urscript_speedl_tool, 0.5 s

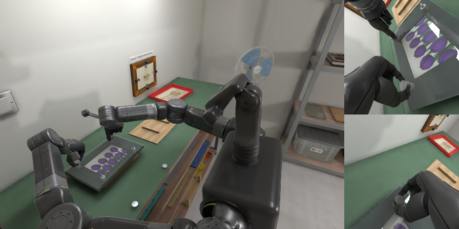R -308 576 766, -22 97 2, 9 0 100, 9, tips 13 30 124, 16 63 125, 7 45 62, -10 43 56, -22 41 51. L -400 576 587, -22 97 8, -34 0 -94, 9, tips 16 -30 124, 15 -64 125, 7 -45 63, -10 -42 56, -22 -42 51. Base. Camera 652, 1 50 87, 100 -1 0

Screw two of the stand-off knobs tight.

speedl(in_tool([-0.002, -0.002, -0.001, -0.07, 0.02, 0.27]), a=5) # right
rq_move(221) # right
set_thumb([-0.010, -0.036, 0.008]) # right
set_index([-0.004, 0.030, 0.010]) # right
set_middle([0.000, -0.002, 0.002]) # right
set_ring([0.000, -0.003, 0.001]) # right
set_little([0.000, 0.000, 0.000]) # right
speedl(in_tool([-0.001, 0.001, 0.000, 0.05, 0.00, 0.27]), a=5) # left
rq_move(222) # left
set_thumb([0.001, 0.038, 0.010]) # left
set_index([-0.005, -0.035, 0.010]) # left
set_middle([0.000, 0.000, 0.000]) # left
set_ring([0.003, 0.001, 0.001]) # left
set_little([-0.001, 0.002, 0.000]) # left
set_base([0.000, 0.000, 0.000])
